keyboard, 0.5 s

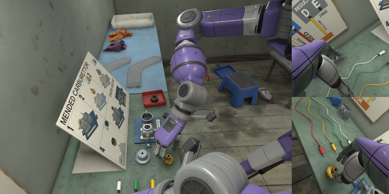R 47 560 356, 1 100 0, -80 1 -60, 34, tips 15 22 125, 23 71 126, 6 72 126, -10 40 66. L -40 422 110, 0 100 0, 100 0 2, 96, tips 15 12 123, 21 -106 124, 4 -106 125, -13 -107 122. Camera 623, -4 65 76, 100 6 0

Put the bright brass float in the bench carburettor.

R> f16 x2 thumb 0 2 0 index 0 -3 0 middle 0 -2 0
